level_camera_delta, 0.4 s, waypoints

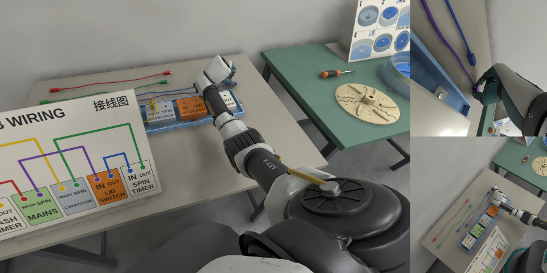R 136 543 711, 63 75 20, -30 0 95, 1, tips 15 35 124, 16 58 125, 6 44 69, -10 40 61, -20 39 55. Base. Camera 557, 3 80 60, 100 -3 0

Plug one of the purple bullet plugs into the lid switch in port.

R499494500500500501499t501512496i502489496m500500495r500501495l500501497 B500500500
